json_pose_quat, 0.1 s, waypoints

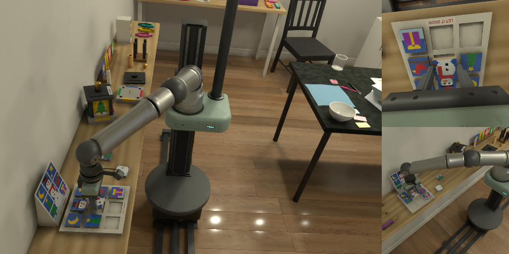R 651 -317 892, 0 1 -100, 100 0 0, 47. Base. Camera 1343 -91 1799, -78 7 -63, 1 100 10
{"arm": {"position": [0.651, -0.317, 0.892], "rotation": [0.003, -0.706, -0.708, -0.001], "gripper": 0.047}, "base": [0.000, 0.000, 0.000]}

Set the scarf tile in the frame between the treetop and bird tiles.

{"arm": {"position": [0.651, -0.318, 0.872], "rotation": [0.004, -0.700, -0.714, -0.001], "gripper": 0.035}, "base": [0.001, 0.000, 0.000]}
